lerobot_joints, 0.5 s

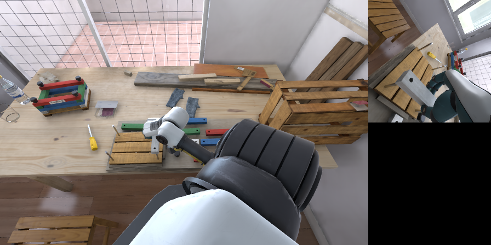R joints -13 19 123 23 -67 -37, 386 -278 156, 22 -26 -94, 76 65 0, 26, tips 15 26 124, 25 66 125, 6 66 125, -10 42 56, -22 41 51. Torso joints 450. Base. Head -51 54. Camera 36 -61 793, 37 -45 -81, -77 -64 0
{"j1.pos": -13.3, "j2.pos": 19.0, "j3.pos": 123.5, "j4.pos": 23.0, "j5.pos": -67.3, "j6.pos": -36.5, "grip.pos": 27, "thumb_x.pos": 15.2, "thumb_y.pos": 25.6, "thumb_z.pos": 123.9, "index_x.pos": 24.7, "index_y.pos": 66.1, "index_z.pos": 125.0, "middle_x.pos": 6.3, "middle_y.pos": 66.4, "middle_z.pos": 125.0, "ring_x.pos": -10.3, "ring_y.pos": 42.3, "ring_z.pos": 55.9, "little_x.pos": -21.9, "little_y.pos": 41.5, "little_z.pos": 51.0, "t1.pos": 449.5, "forward.pos": 0.0, "left.pos": 0.0, "turn_left.pos": 0.0, "pan.pos": -50.6, "tilt.pos": 53.8}

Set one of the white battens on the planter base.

{"j1.pos": -13.5, "j2.pos": 18.1, "j3.pos": 121.8, "j4.pos": 22.7, "j5.pos": -65.7, "j6.pos": -37.7, "grip.pos": 11, "thumb_x.pos": 19.3, "thumb_y.pos": 62.8, "thumb_z.pos": 108.8, "index_x.pos": 21.5, "index_y.pos": 46.6, "index_z.pos": 118.1, "middle_x.pos": 5.3, "middle_y.pos": 47.6, "middle_z.pos": 116.8, "ring_x.pos": -10.6, "ring_y.pos": 42.5, "ring_z.pos": 55.7, "little_x.pos": -21.5, "little_y.pos": 41.5, "little_z.pos": 50.9, "t1.pos": 449.5, "forward.pos": -0.1, "left.pos": -0.1, "turn_left.pos": 0.0, "pan.pos": -50.5, "tilt.pos": 53.8}
